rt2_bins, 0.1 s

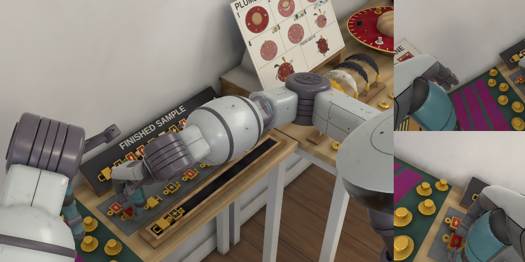R 732 114 824, 1 12 -99, 100 -7 0, 13, tips 21 34 153, 23 79 155, 9 54 82. L 641 321 1079, 0 0 -100, -100 0 0, 119, tips 22 14 152, 30 -130 154, 6 -130 154. Base. Camera 72 514 1689, 55 -53 -64, -73 -69 -5

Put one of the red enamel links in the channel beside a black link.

0 124 122 133 128 128 128 255 128 128 128 128 128 128 128 128 127 128 128 128 128 128 128 0 128 128 128 128 128 128 128 128 128 128 128 128
